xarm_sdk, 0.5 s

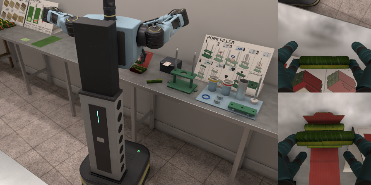R 379 -17 871, 2 0 -100, 21 98 0, 90, tips 19 -53 131, 19 54 131, -19 44 132, -19 -42 131. L 355 256 858, 0 0 -100, -2 100 0, 93, tips 19 54 131, 19 -55 131, -19 -55 131, -19 54 131. Base. Camera -1089 -599 1639, 78 30 -55, 36 -93 0
right.set_servo_cartesian([378.7, -17.5, 871.4, -180.0, 1.2, 167.6])
right.set_gripper_position(687)
right.move_thumb(18.5, -52.8, 131.0)
right.move_index(18.6, 53.6, 131.0)
right.move_middle(-18.6, 44.4, 131.5)
right.move_ring(-18.6, -42.4, 131.0)
left.set_servo_cartesian([355.4, 256.1, 857.9, 179.8, -0.1, -178.7])
left.set_gripper_position(704)
left.move_thumb(18.6, 54.2, 130.9)
left.move_index(18.6, -54.5, 131.0)
left.move_middle(-18.6, -54.7, 131.2)
left.move_ring(-18.6, 53.9, 130.9)
base.move(0.0, 0.0, 0.0)

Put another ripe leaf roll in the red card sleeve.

right.set_servo_cartesian([432.1, -31.4, 828.1, -179.8, 9.0, 167.1])
right.set_gripper_position(573)
right.move_thumb(18.5, -50.9, 131.3)
right.move_index(18.6, 50.1, 131.6)
right.move_middle(-18.6, 44.7, 131.5)
right.move_ring(-18.6, -42.8, 131.0)
left.set_servo_cartesian([355.5, 255.8, 858.0, 179.7, -0.1, -178.7])
left.set_gripper_position(707)
left.move_index(18.6, -54.1, 130.3)
left.move_middle(-18.6, -51.6, 131.9)
left.move_ring(-18.6, 50.4, 131.3)
